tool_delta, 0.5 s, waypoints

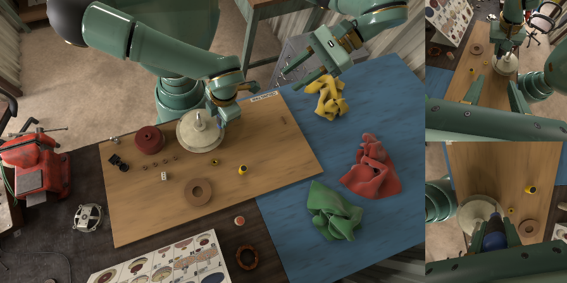R 29 579 310, 1 100 0, 50 -1 -87, 29. L 207 442 358, -67 70 -23, -33 0 95, 45. Base. Camera 801, 0 93 38, 100 0 0

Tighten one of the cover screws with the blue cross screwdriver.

R504497499500500373490 L500500500 B500500500
